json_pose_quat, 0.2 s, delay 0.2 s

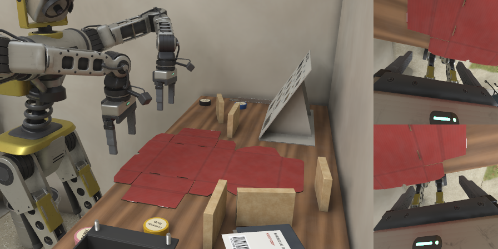R 388 -164 124, 0 9 -100, 6 -99 -9, 110. L 367 188 124, 1 -9 -100, 6 -99 9, 110. Base. Camera 869 -1007 515, -31 89 -34, 94 33 0
{"right": {"position": [0.388, -0.164, 0.124], "rotation": [0.043, -0.999, -0.031, 0.001], "gripper": 0.110}, "left": {"position": [0.367, 0.188, 0.124], "rotation": [0.044, 0.999, 0.030, 0.002], "gripper": 0.110}, "base": [0.000, 0.000, 0.000]}

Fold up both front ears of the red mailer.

{"right": {"position": [0.386, -0.167, 0.047], "rotation": [0.043, -0.999, -0.026, 0.000], "gripper": 0.061}, "left": {"position": [0.368, 0.185, 0.046], "rotation": [0.044, 0.999, 0.025, 0.002], "gripper": 0.065}}
